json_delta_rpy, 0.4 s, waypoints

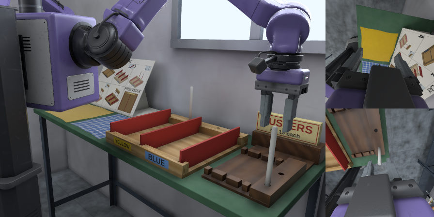R 93 -669 175, 0 0 -100, -37 -93 0, 40. L 540 334 251, 0 0 -100, 92 -40 0, 94. Base. Camera -526 -658 349, 89 38 -25, 40 -92 2

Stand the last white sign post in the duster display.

{"right": {"position": {"x": -0.8, "y": 0.3, "z": -19.2}, "rotation": {"roll": -0.1, "pitch": 0.0, "yaw": 0.0}}, "left": {"position": {"x": -0.1, "y": 0.1, "z": -0.1}}}
